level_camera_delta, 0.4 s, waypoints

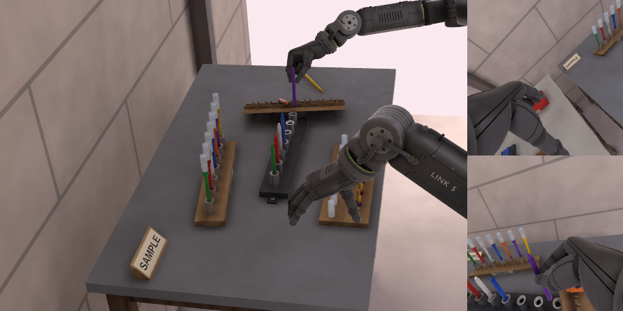R 69 966 1760, -32 59 -74, -92 -3 38, 0, tips 13 31 104, 13 47 106, 5 37 57, -8 34 51, -18 34 46. L 80 812 1006, 0 100 0, 97 0 -22, 81, tips 13 10 103, 18 -89 104, 3 -90 105, -11 -90 102, -24 -88 86. Base. Camera 1929, -5 56 83, 100 9 0

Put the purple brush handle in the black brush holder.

R485517470488503502501t501505499i501494498m500500500r500500500l500500500 L500500500 B500500500
